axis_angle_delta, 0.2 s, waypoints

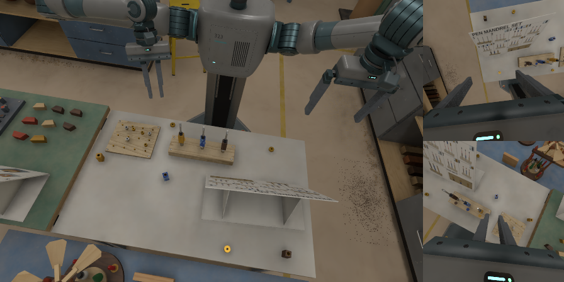R 439 -237 1161, 37 13 -92, 34 -94 0, 26. L 520 304 1289, 0 0 -100, 0 -100 0, 128. Base. Camera 959 -6 1756, -52 -2 -85, -15 99 7

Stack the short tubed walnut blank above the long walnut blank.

right position: 0.6 0.3 -0.2; rotation: -0.51 0.86 0.00 0.4; gripper: 2.6
left position: 0.6 0.4 -0.4; rotation: -0.51 0.86 0.03 0.4
base: 3.7 1.9 0.0
